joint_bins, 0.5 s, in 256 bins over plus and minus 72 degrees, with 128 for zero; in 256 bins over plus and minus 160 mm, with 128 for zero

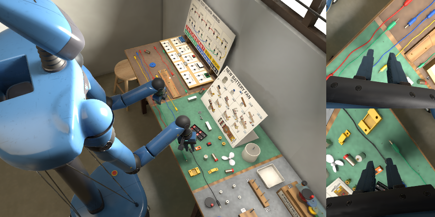R joints -10 9 103 -14 -104 -49, 511 -196 109, 16 -21 -96, -79 56 -26, 25. L joints -11 9 103 -15 -105 -48, 510 187 110, 16 22 -96, 79 55 26, 30. Torso joints 731. Base. Camera 84 -719 1339, 27 54 -80, 90 -44 0

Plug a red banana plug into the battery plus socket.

128 128 128 128 128 128 68 128 128 128 128 128 128 82 128 129 225 124
